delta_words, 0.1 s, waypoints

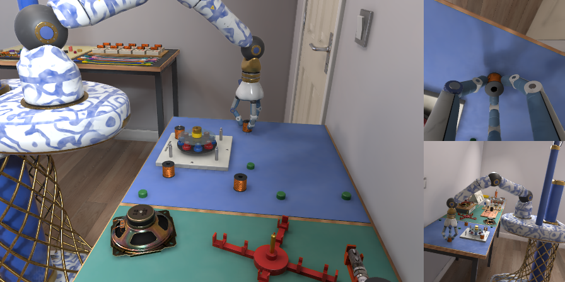R 128 442 1060, 0 100 0, 96 0 -28, 27, tips 0 -22 146, 19 11 146, -18 10 147. Base. Camera 471, 1 44 90, 100 -1 0

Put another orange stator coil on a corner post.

R left 9 up 11 near 10 close 15t500513494i485491492m515492492 B500500500
